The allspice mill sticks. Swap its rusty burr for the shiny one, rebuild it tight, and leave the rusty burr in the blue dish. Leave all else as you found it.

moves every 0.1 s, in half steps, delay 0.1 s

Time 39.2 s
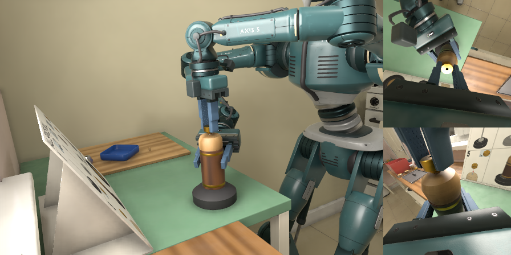C515 R503571432468526409406500534056e501521545 L506552439501600501566500425027e578496417

L497494499500380500500
L497494499498380501500
L497494499498380501500e501482506
L497494499500382500500
L497494499500382500500e501478511
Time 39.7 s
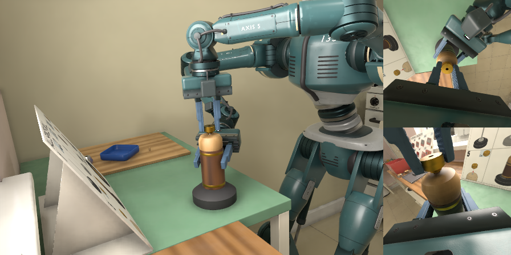C515 R503571432468526409406500534056e501521545 L506552439499600501593500537027e579493418

L497494499499380498500
L498494501499386498500
L498494501500430500500
hold
L498494501500496500500
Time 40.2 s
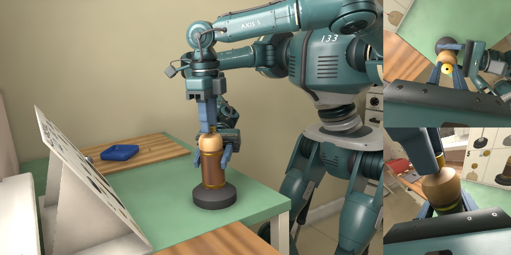C515 R503571432468526409406500534056e501521545 L506552439500600500551500586027e579490420

hold
L498494501501500502515
hold
hold
hold
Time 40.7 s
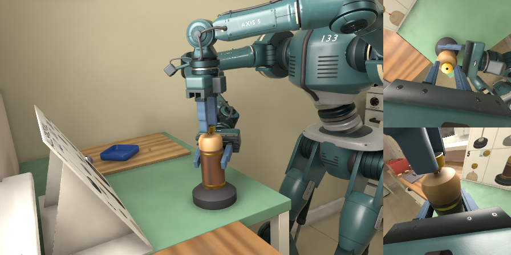C515 R503571432468526409406500534056e501521545 L506551439499600500551500586042e579489420

L502502499499508498500
L502502499500550500500
L500504500500596500500e500510496
L499504498500616500500
L500504500500618500500
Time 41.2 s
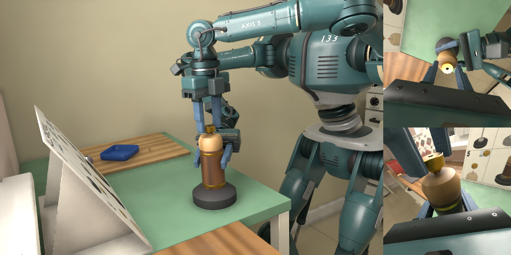C515 R503571432468526409406500534056e501521545 L506552439500600500590500544042e579492419

L500502500500620500500e499514494
L502502499500618500500
L500500500501620502500
L500500500500620500500e499510498
L500500500500620500500
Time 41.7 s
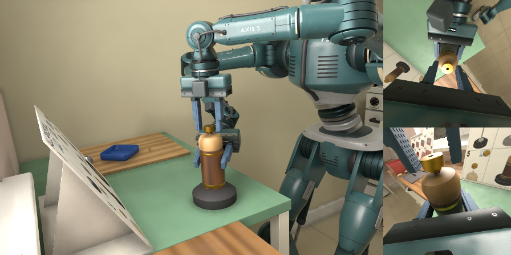C515 R503571432468526409406500534056e501521545 L506552439500600500571500429042e579496417

L500498500500618500500
L499500498500618500500e499508498
L500500500500618500500
L501500502500620500500
L500502500500620500500e501510497
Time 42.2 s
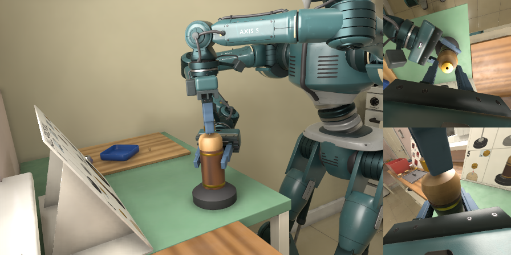C515 R503571432468526409406500534056e501521545 L506552439501600500467500405042e578499417

L499502498500620500500
L500498500501620502500e499504498
L500500500501620502500
L500500500500620500500
L500500500500618500500e497508499
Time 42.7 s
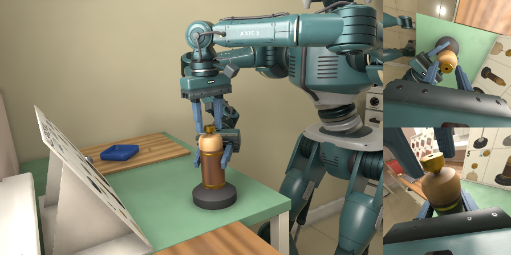C515 R503571432468526409406500534056e501521545 L506552439500600500403500477042e578501416

L500500500500618500500
L500500500501620502500e501502497
L500500500500612500470
L500500500500570500500
hold
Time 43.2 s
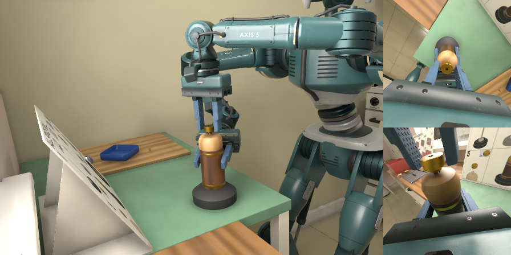C515 R503571432468526409406500534056e501521545 L506552439500600500427500568027e578503416

hold
L498500501500492500500
L498498501500450500500
L500498500500406500500e501490502
L500496500500384500500
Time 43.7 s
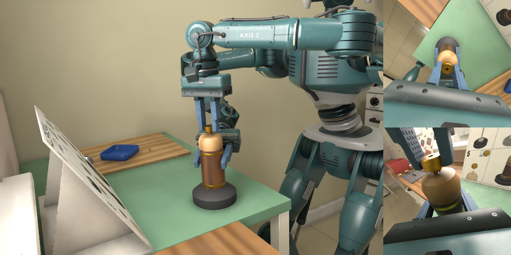C515 R503571432468526409406500534056e501521545 L506552439500600500408500539026e578502416

L498494501498380501500
L498494501500378500500e500486504
L498494501500380500500
L498494501500380500500
L498494501500382500500
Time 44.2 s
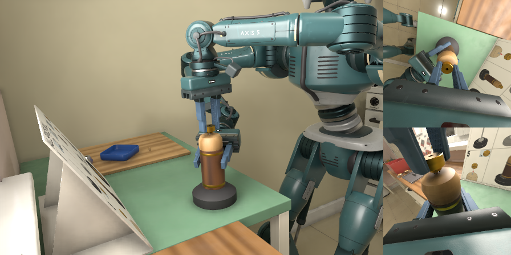C515 R503571432468526409406500534056e501521545 L506552439500600500425500434026e578500416

L498494501500380500500e498486505
L496494502500380500500
L496494502500380500500
L496494500500378500500e501486506
L496494500500380500500
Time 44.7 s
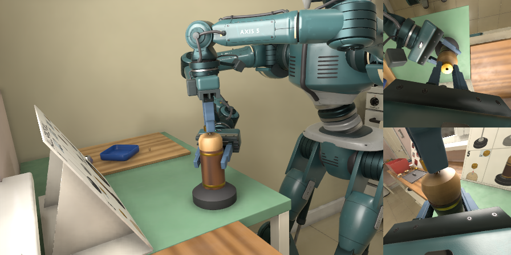C515 R503571432468526409406500534056e501521545 L506552439501600500538500408026e578497417

L497494499500382500500
L497494499498380501500e504480505
L497494499498378501500
L497494499498380501500
L497494499498380501500e503484505
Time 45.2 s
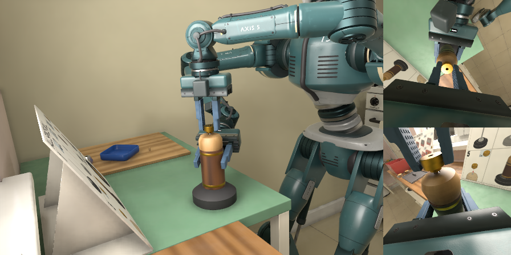C515 R503571432468526409406500534056e501521545 L506552439500600501600500494026e579494418

L497494499500380500500
L497494499500380500500e502480510
L497494499500380500500
L497494499499388498500
L500498500499430498500
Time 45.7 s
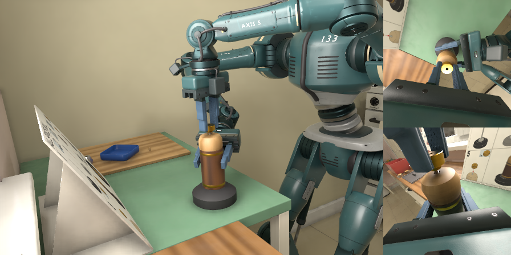C515 R503571432468526409406500534056e501521545 L506551439500600501559500580026e579490420

L500500500498476501500
L500500500
L500500500500500500500
L500498500
L500486500
L500472500
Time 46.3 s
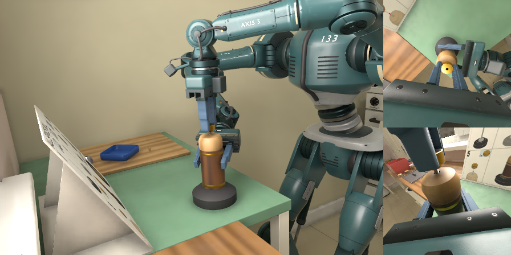C515 R503571432468526409406500534056e501521545 L506550439499600500551500586026e579489420

L501464497
L503464492e506480504
L507474472e513486494
R500498500 L511486448e517496481
R500490500 L516494422e523504469
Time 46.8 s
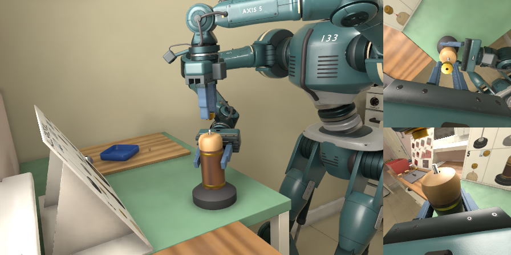C515 R503571432468526409406500534056e501521545 L507543433499600500551500586026e582486419

R500476500 L519498405e528506465
R500462500 L522500397e528510465
R500450500 L523500394e527512467
R500432500 L521500399e521514474
R500416500 L520500406500500500500e515514480
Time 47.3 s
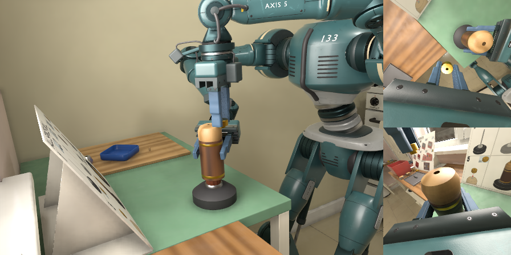C515 R503562432468526409406500534056e501511546 L512543408500600500551500586026e589489410

R502408499 L517500423
R502406499 L512500446
R500406500 L507500472
R499412503
R497426504e522436514 L500498500
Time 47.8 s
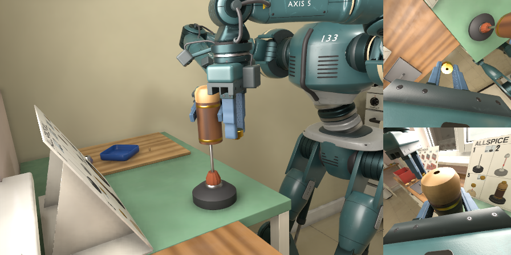C515 R503537432468526409406500534056e505491550 L516543393500600500551500586026e590491408

R492444506
R480468514500504500500
R465490525500508500500
R450506539500512500500
R435518551500516500500
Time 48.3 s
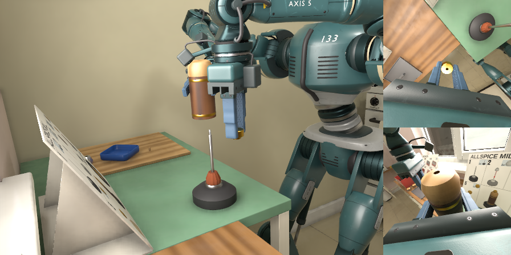C515 R496527438463526411408500539056e507485556 L516543393500600500551500586026e590492408

R426526559500518500500
R423530561500518500500
R425538560500520500500
R431548555500520500500 L500500500
R445564542500514500500
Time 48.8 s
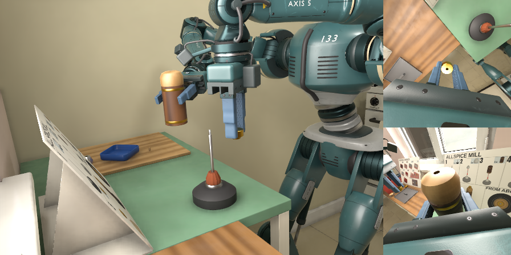C515 R478535452449526418415500553056e503494568 L516543393500600500551500586026e590492408

R461578530500508500500
R478590519e486564502
R491596509e488566493
R498600501e490572489
R500600500e493574486
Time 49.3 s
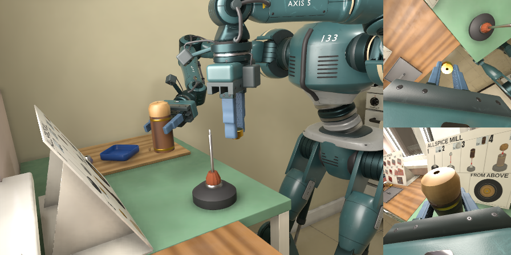C515 R470562458445526421418500557056e500512568 L516543393500600500551500586026e590492408

R500588500e499564483
R501574502e500554487
R501554502e501536488
R502532499e501520493
R502520499
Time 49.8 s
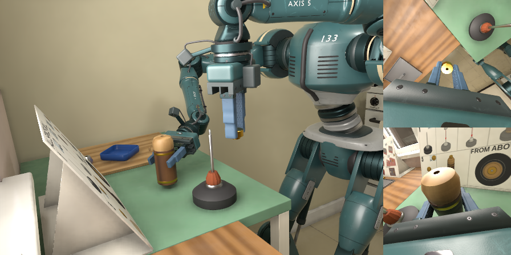C515 R470579458445526421418500557056e500524565 L516543393500600500551500586026e590491408

R500516500
hold
hold
R501504502
hold
R501504502500500500529
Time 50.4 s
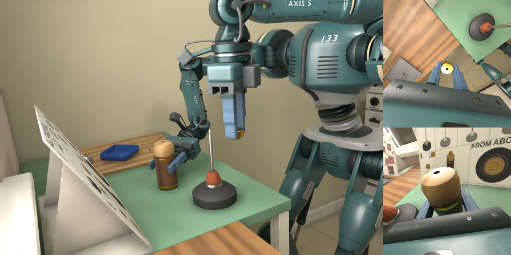C515 R470581458445526421418500557056e500526565 L516543393500600500551500586026e590492408

hold
hold
hold
R500500500
hold
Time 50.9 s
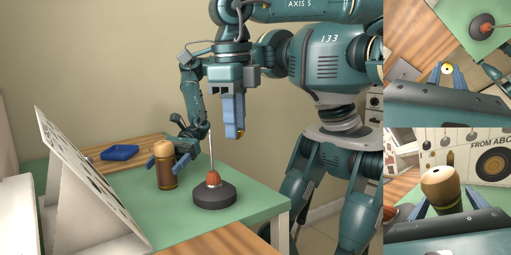C515 R470582458445526421418500557085e500526565 L516543393500600500551500586026e590492408

R501500502
R512494516
R523486534
R532480549
R540476556
R540476556
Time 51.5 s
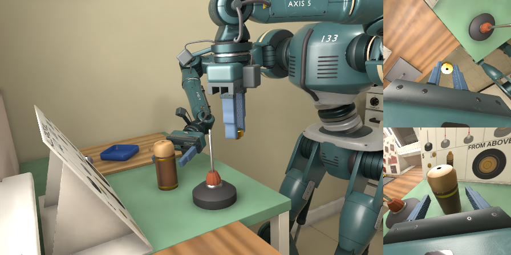C515 R478577470445526421418500557085e501523575 L516543393500600500551500586026e590492408

R538478548500502500473
R536482529501504497500e504482522
R535488508505506496500
R537492480509510491500
R544496457514514487500
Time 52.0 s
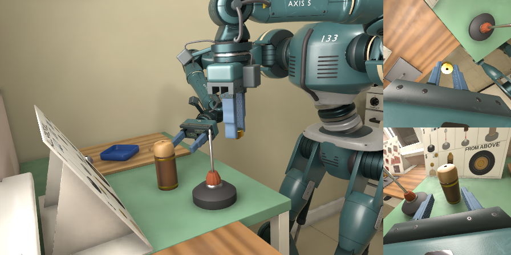C515 R487574473442531425421501561059e501519577 L516543393500600500551500586026e590491408

R552494442518518482500
R560496436521520479500
R566496433521522479500
R564496434520522482500e517476372
R563494437520520482500e528482378
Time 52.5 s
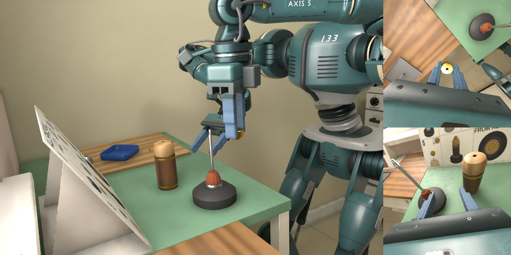C515 R505572454437555445435502576058e501513546 L516542393500600500551500586026e590491408

R560494440520520482500
R548498453515516484500
R535498466510512489500
R518498482506506493500
hold
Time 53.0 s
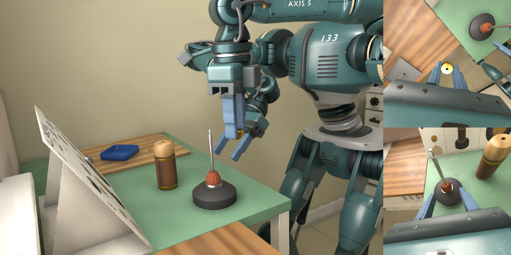C515 R515571445438567459445500583058e508512526 L516543393500600500551500586026e590491408

hold
hold
R500500500
hold
R494508496
R481518487
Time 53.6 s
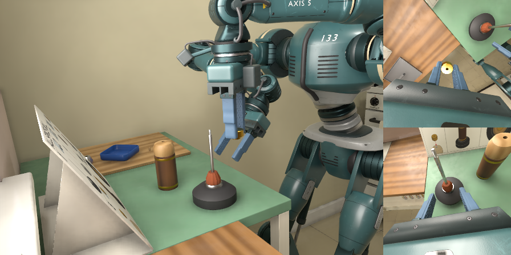C515 R514572444438567459444500583058e508512526 L516543393500600500551500586026e590491408

R470530479
R464538475
R466538476
R473530480
R480522485
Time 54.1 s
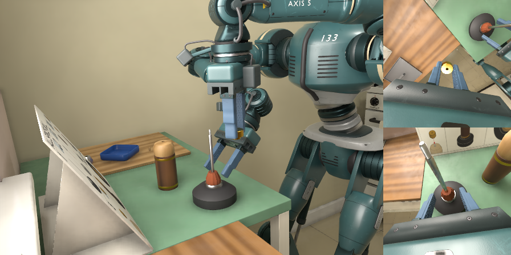C515 R505581438438567459445500583058e509518525 L516543393500600500551500586026e590491408

R487514491
R491508495
hold
R500500500
R501500502500500500462
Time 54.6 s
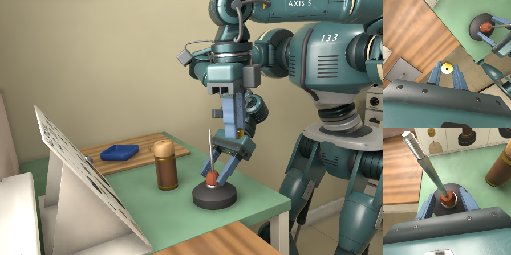C515 R504583437438567459444500583058e509519524 L516543393500600500551500586026e590491408

R500500500
hold
hold
hold
hold
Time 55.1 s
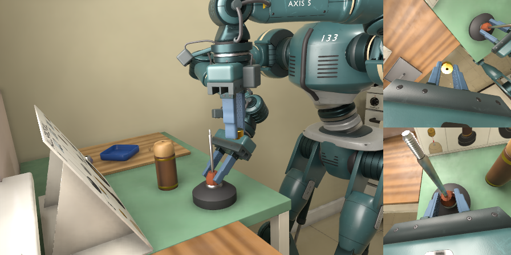C515 R504583437438567459444500583034e509519524 L516543393500600500551500586026e590491408

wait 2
R500488500
R500472500
R500452500
R501436502
R500418500
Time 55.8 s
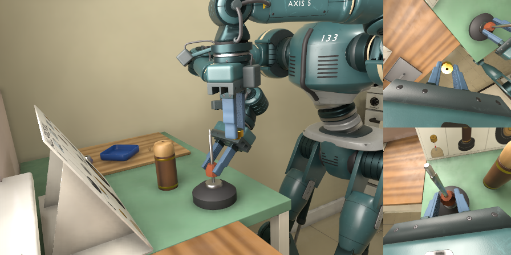C515 R504573437438567459444500583034e508514525 L516543393500600500551500586026e590491408

R500404500e501442511
R500400500e503438512
R500400500
R498414501
R494430505
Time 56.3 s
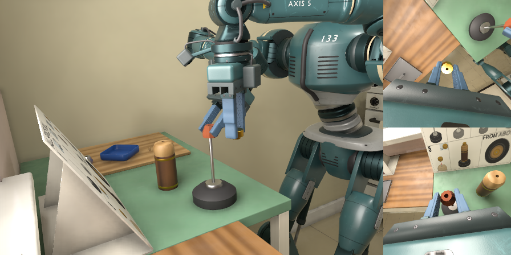C515 R504546438439567459444500583034e509500529 L516543393500600500551500586026e590492408

R484454518500502500500
R473476533500506500500
R459494548500508500500
R444506564500510500500
R437512577500512500500
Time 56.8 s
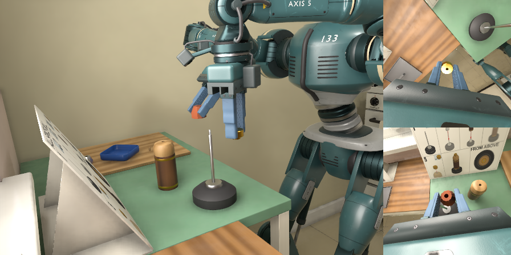C515 R493542450436567463450500587034e505497540 L516543393500600500551500586026e590492408

R431512584500512500500
R430512586500514500500e485504580
R430512586501514502500
R429512584501514502500
R429514584500512500500
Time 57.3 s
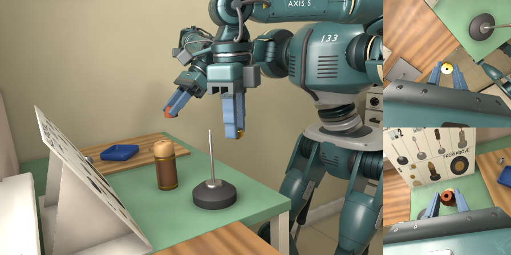C515 R476545471432567470460500592034e501500561 L516543393500600500551500586026e590491408

R429512584500512500500
R429512584500514500500
R431514584500514500500e509510566
R431518584500512500500e511512561
R432526581500512500500e511518557
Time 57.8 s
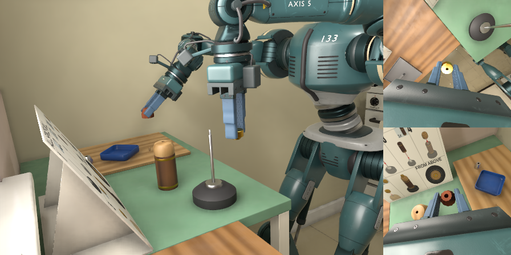C515 R457550494429567478471500596034e503504580 L516543393500600500551500586026e590492408

R434536580500512500500e511524552
R439546576501510502500e511524541
R441554572501510502500
R444562569500508500500
R445566566500508500500
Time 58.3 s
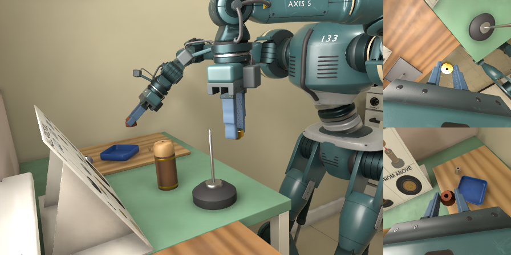C515 R439563515427567485480500598034e506511592 L516543393500600500551500586026e590492408

R449564564500508500500
R453560560500508500500
R461548549
R473532533498504501500
R486516518
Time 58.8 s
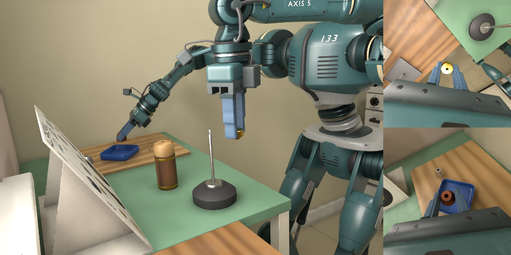C515 R428578529426567490486500599034e507517595 L516543393500600500551500586026e590491408

hold
hold
hold
hold
R496516500
R489534501
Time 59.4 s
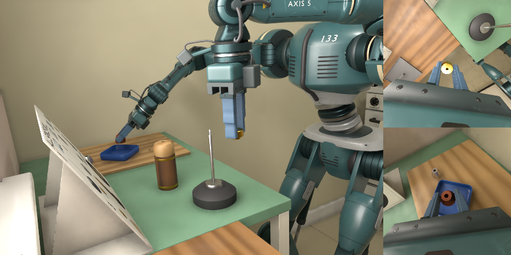C515 R427580530426567490486500599034e507518594 L516543393500600500551500586026e590491408

R489546501
R496544500e492512484
R500534500
R500522500
R500516500
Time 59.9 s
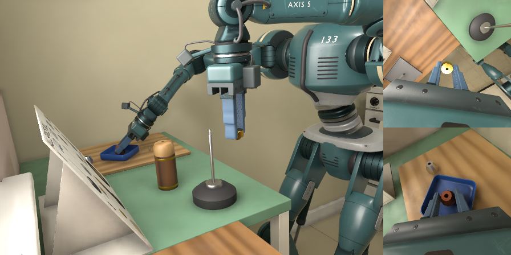C515 R425590530426567490486500599034e505521591 L516543393500600500551500586026e590492408

R500514500
hold
hold
hold
R503510501499500498520
hold
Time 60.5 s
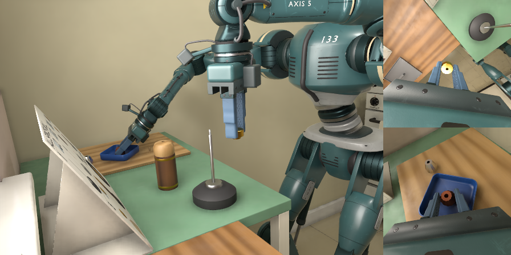C515 R425591530426567490486500599038e505522591 L516543393500600500551500586026e590492408

hold
hold
hold
hold
R500492500
R501472502
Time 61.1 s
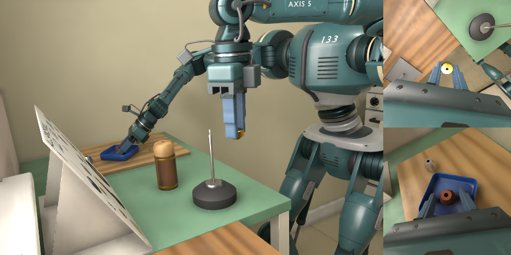C515 R426591530426567489486500599054e505522591 L516543393500600500551500586026e590492408

R498448501500500500500
R497434499
R488438494500500500504
R476456487
R458478478500502500500
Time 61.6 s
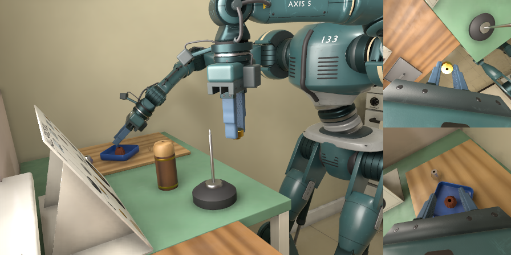C515 R424577529426567489486500599058e506517592 L516543393500600500551500586026e590492408

R439496469500504500500
R425508463502506499500
R419514459500506500500
R425514463500506500500
R440512471
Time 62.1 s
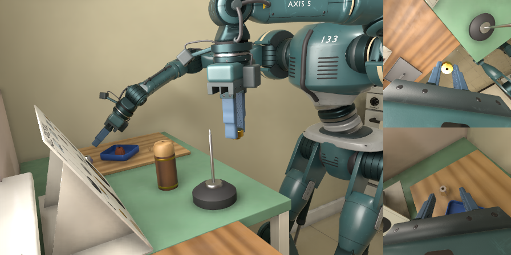C515 R404578519426567493491500600058e500521569 L516543393500600500551500586026e590492408

R462506480
hold
hold
hold
hold
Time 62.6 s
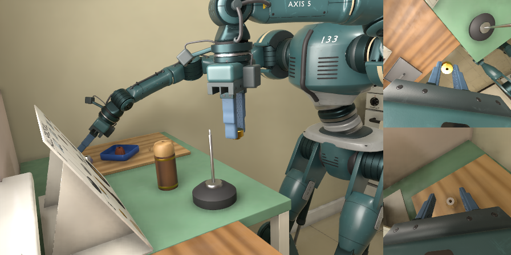C515 R399579517426567494491500600058e500523562 L516543393500600500551500586026e590492408

R500516500e502502495
R501532502e503510492
R504544503e503518492
R503548501
R502540499
